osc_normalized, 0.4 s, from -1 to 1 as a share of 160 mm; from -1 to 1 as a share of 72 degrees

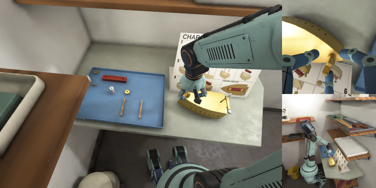R 311 -54 113, 0 -24 -97, 60 77 -20, 47, tips 0 -30 147, 27 16 146, -29 17 147. Base. Head -7 59. Camera 48 202 597, 51 -6 -86, -11 -99 0

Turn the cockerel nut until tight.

[-0.003, 0.000, 0.049, 0.000, 0.000, 0.000, 0.37, 0.000, 0.000, 0.000, 0.000, 0.000, 0.000, 0.012, -0.011, -0.004, 0.000, 0.000, 0.000, 0.000, 0.000]
